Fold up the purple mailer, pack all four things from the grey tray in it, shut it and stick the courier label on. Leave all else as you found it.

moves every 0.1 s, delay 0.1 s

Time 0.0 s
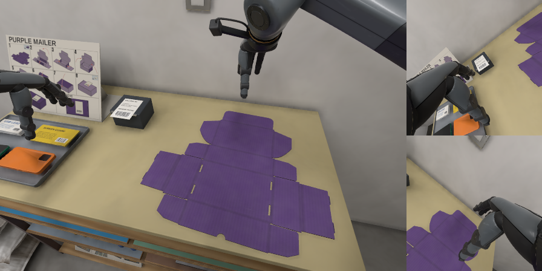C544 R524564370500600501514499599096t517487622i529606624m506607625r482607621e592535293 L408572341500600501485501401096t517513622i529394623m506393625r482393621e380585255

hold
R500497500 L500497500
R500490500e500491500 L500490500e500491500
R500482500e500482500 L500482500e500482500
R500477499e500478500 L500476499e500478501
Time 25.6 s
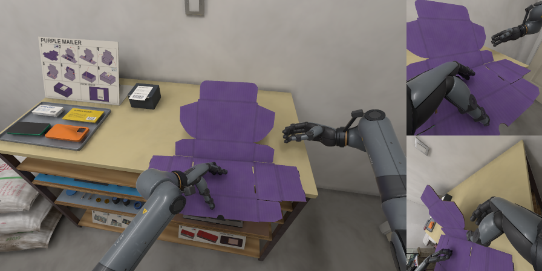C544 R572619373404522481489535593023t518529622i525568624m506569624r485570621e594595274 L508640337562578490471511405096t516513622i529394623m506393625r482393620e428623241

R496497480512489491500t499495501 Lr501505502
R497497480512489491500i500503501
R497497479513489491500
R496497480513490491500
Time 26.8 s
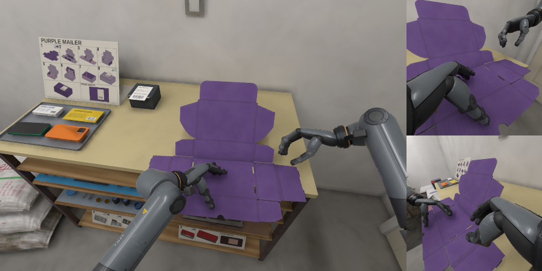C544 R563619352441573465446496584030t516524624i526570625m506570624r485570621e599600262 L507640337562578490471511405096t516513622i529394623m506393625r482393621e428623241

R480504502509486491500 L500507500t500497501i500502501m500503500r501506501
R480505502509486491500 L500498499498500500500t500492502i499508501m500508500r501509500
R480504503509486491500 L499489498501500500500t500489502i499511501m500511500r501512500
R480504501509486491500 L499483494507501501500t500489501i499512500m500511500r501511500
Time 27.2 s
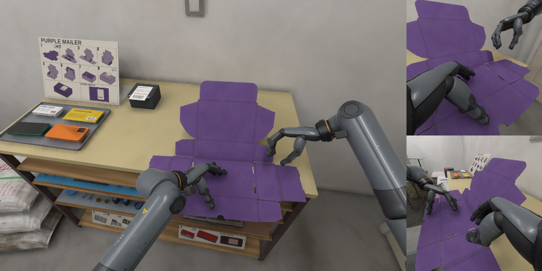C544 R554621352462586466426494567030t516524624i526570625m506570624r485570621e596598267 L507639336562578490471511405093t516508623i528400625m506398625r483399622e428623240

R480503500509486491500 L497485488512502502500t500488500i499511500m500511500r501511500
R480504499509486491500 L496492483515502502500t500490500i500505500m500511500r501510500
R480504500509486491500 L495498482517502503500t500497500i499505500m500505500r500504500
R480505500509486491500 L495501481519502503500t500496500i500504500m500504500r500503500
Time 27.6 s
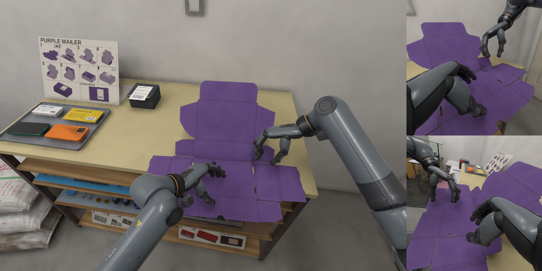C544 R547623353479594472414496551030t516524624i526570625m506570624r485570621e594597271 L506634332560580502468526409068t517495624i527411625m506411625r484411621e425622234

R480504500510486491500 L495502481519502503500t500492500i500505500m500501500
R480504500510486491500 L495502481519502503500t500500499i500502500m500502500
R480505500509486491500 L496502481518502503500t500497500i500503500m500502500
R481512499508487492500 L496502481518502503500t500502500i500499500m500501500
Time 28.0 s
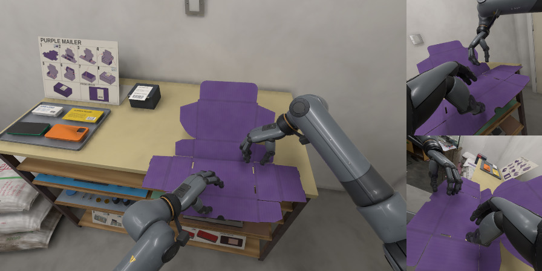C544 R537625353500599485404504528030t516524624i526570625m506570624r485570621e591596276 L504635323555579526463551423059t517491624i527416625m506414625r484414621e420616216

R484519500507488493500 L495502481519502504500i500499500
R491527500505493495500 L495502481519502504500
R497531500 L495505483518502503500
R500527499 L497517491514502503500
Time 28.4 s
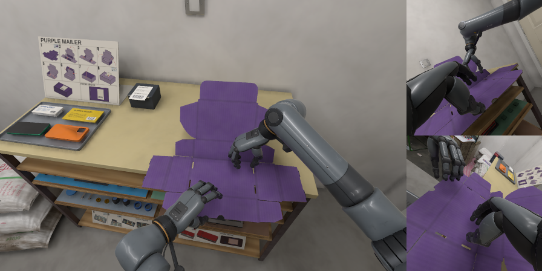C544 R532633354511599494402511515030t516524624i526570625m506570624r485570621e589597276 L502635316552573544458567439060t517491624i527415625m506415625r484414621e417611208

R501520500 L500528500510502502500
R500516500 L501529507
R500512500 L501524509501500500500
R502512500m500501501 L500514506
